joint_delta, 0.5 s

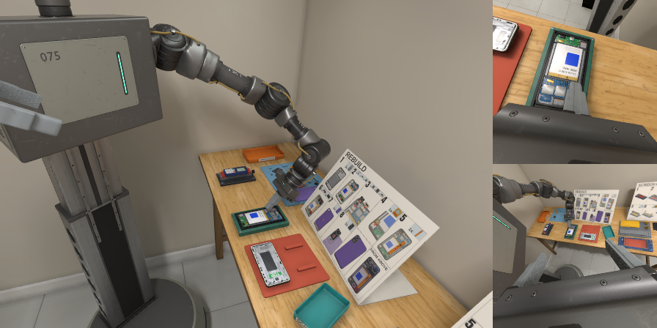R joints 81 60 -34 140 -65 30 -69, 366 -169 590, 10 81 -57, 99 -14 -3, 110. L joints 50 48 -91 48 -74 34 140, 352 438 45, -35 -55 -76, -84 54 0, 0. Torso joints 915. Base. Camera 805 -266 719, -54 67 -51, 77 64 2

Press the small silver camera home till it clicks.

R501502501500501502501500 L496521525545499475522500 B500500500
